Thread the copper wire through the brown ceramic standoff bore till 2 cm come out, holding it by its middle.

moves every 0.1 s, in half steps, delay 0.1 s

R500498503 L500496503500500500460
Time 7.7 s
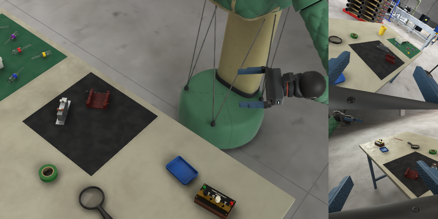C549 R453738622538519409409487460110e455795776 L567739478402518508504478597110e700802538

L488500508499500499500
L468504518498502496500
L442510529495502493500
L419514538494502492500
L403518543494502489500e447490464
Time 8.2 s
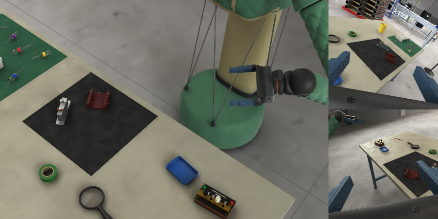C549 R453738622538519409409488460110e455794776 L558741482403522509504480598108e698801536

L402520544494502489500
L401520546492504488500
L402522547492504488500
R503496503 L405522544494502489500
L402524544494502489500e408510474
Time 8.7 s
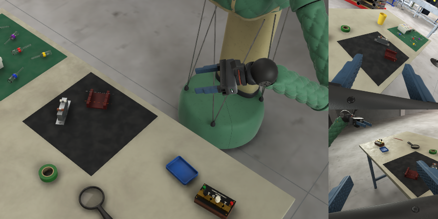C549 R453738622538519409409488460110e455794776 L531747493406533510505485599070e683798527

L405524541494504489500
L401528543494504489500
L405528541494502489500
L405530541492502488500
L407532538492502488500
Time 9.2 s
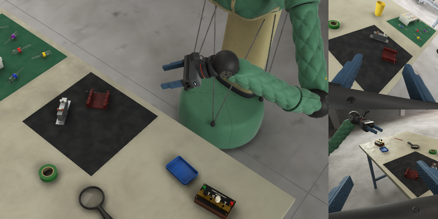C549 R453738622538519409409488460110e455794776 L505755504410543510507490599070e661799521

L407536538494504489500
L409540537494504489500e401510503
L410540535494502489500
L410544532494502489500
L411548531492502491500
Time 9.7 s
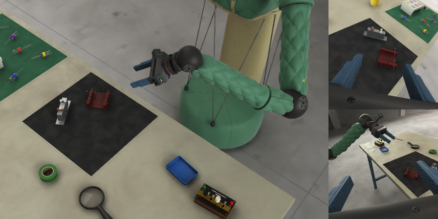C549 R453738622538519409409488460110e455794776 L480766514416553510509495599070e636800520

L415554529492504491500
L421558526494504489500
L433556521497502492500
L447550515
L465540509
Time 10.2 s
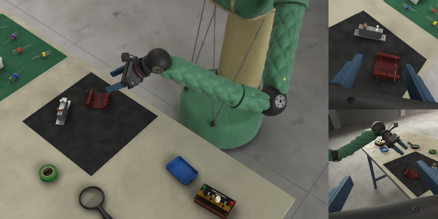C549 R453738622538519409409488460110e455794776 L458781520421560510512499599070e617801523

L479526503
L490516502
hold
hold
hold
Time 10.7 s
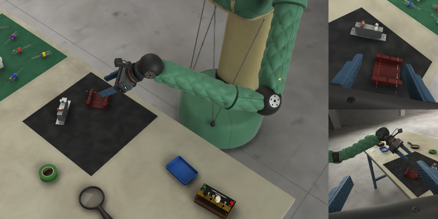C549 R453738622538519409409488460110e455794776 L454787521421560509512500599070e613803526

hold
L503496500
hold
L506492500
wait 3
L493512502499500499460
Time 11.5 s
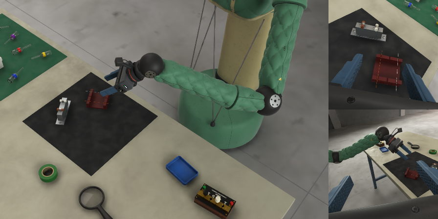C549 R453738622538519409409488460110e455794776 L454786521421560509511500599070e613803526

L483528504499500499460
L472546507499500501460e473522524
L469560508499498501460e474528530
L472568507500498500477e476526530
L480562504
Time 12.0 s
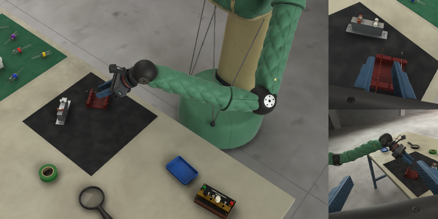C549 R453738622538519409409488460110e455794776 L447798522421560508511500599024e610807530

L489556504
L493544502
L497528500
L501518501
hold
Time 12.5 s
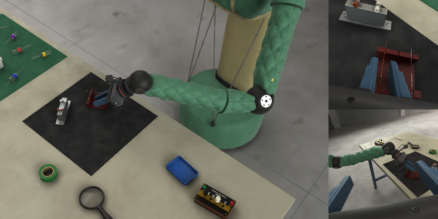C549 R453738622538519409409488460110e455794776 L444810523421560508511500599019e609811534

L503502500
hold
L503496500
hold
hold
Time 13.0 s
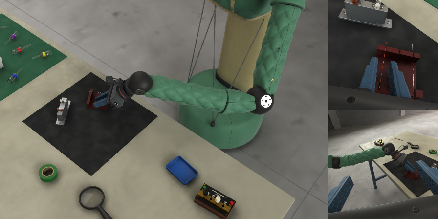C549 R453738622538519409409488460110e455794776 L445811523421560508511500599019e609812534

L501496499500502500480
hold
L503496500
hold
L503494500
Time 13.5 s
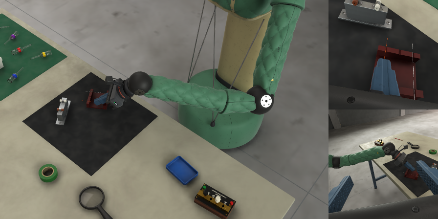C549 R453738622538519409409488460110e455794776 L445811523421561509512500599000e609811534

L503486500
L501476499501500501500
L496466489507500501500
L491462476516498500500
L483470459523496499500
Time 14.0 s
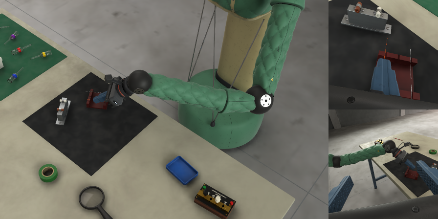C549 R453738622538519409409488460110e455794776 L444806521421560511511497599000e608810533

L477484448528496498500
L474496448530498497500
L474500453527498497500
L476502463518498497500
L480502474511498499500
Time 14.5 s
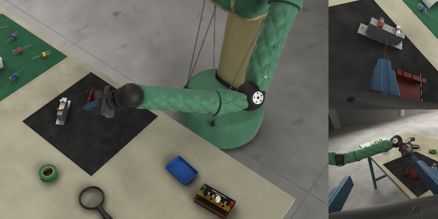C549 R453738622538519409409488460110e455794776 L436804508422558524508471595000e596803532

L485502487
L491500495
L496496499
Le484502510
hold
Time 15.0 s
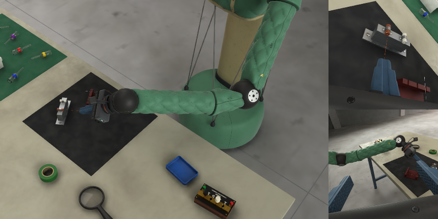C549 R453738622538519409409488460110e455794776 L433805506422557525508469595000e593802533

hold
hold
L497498500
L493498499
L492496501
L494496500
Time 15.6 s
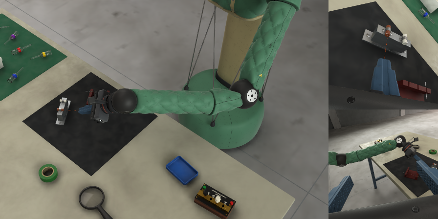C549 R453738622538519409409488460110e455794776 L432805506422557525508469595000e591802534

hold
L503496500
hold
hold
L501496501
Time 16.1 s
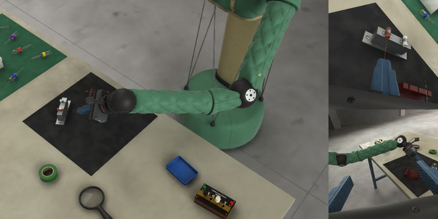C549 R453738622538519409409488460110e455794776 L431805506422557525508469595000e591802534

L499496501499498501500
L496496502
L493498502
L487496502
L482496503
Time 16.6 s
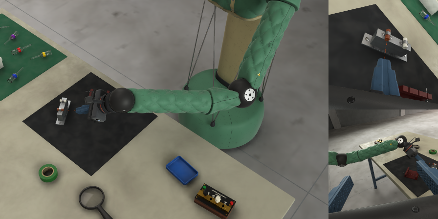C549 R453738622538519409409488460110e455794776 L429805506421557524507470595000e589802534

L473496503
L468498503
L468496503
L473494503
L482496503
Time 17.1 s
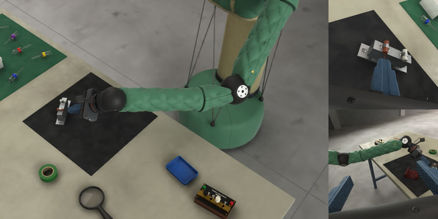C549 R453738622538519409409488460110e455794776 L421805507421557524507470595000e583799536

L489498501
L496496499
hold
hold
hold
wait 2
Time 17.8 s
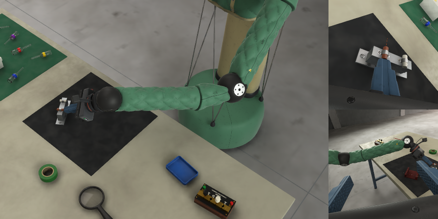C549 R453738622538519409409488460110e455794776 L419805507421557524507470595000e579797536

hold
hold
hold
L503496500500500500535
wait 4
L511482502
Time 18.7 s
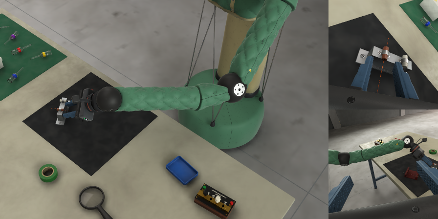C549 R453738622538519409409488460110e455794776 L419805507422557524507470595035e579797536

L521462500
L541438496
L555422495
L561420495e530492478
L561424495
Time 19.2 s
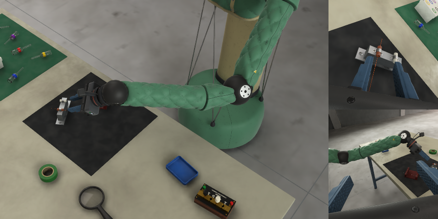C549 R453738622538519409409488460110e455794776 L426795506421557524507470595035e585796532

L551438497
L541452496
L525470498
L511486499
hold
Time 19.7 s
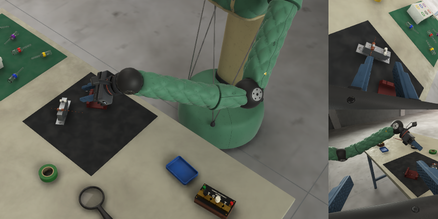C549 R453738622538519409409488460110e455794776 L437781505421557523507470595035e594794527

hold
hold
hold
L504496501
hold
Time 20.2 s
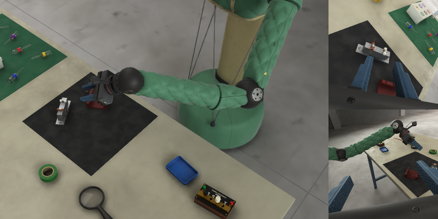C549 R453738622538519409409488460110e455794776 L437780505421557524507470595035e594794526

hold
hold
hold
hold
hold
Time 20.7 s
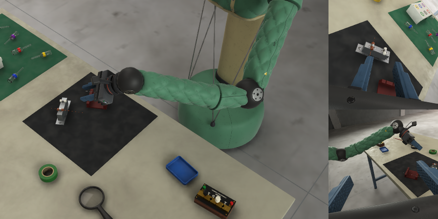C549 R453738622538519409409488460110e455794776 L437780505421557524507470595035e594794526

done
